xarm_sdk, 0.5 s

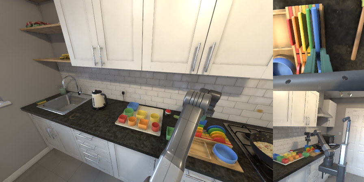R 651 -343 164, -2 11 -99, 100 -5 -2, 8. Base. Camera -78 23 691, 88 25 -40, 27 -96 0
arm.set_servo_cartesian([650.8, -342.9, 164.2, -178.8, -6.1, 86.9])
arm.set_gripper_position(59)
base.move(0.0, 0.0, 0.0)

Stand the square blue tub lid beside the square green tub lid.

arm.set_servo_cartesian([651.2, -340.7, 155.1, -178.6, -3.5, 86.8])
arm.set_gripper_position(0)
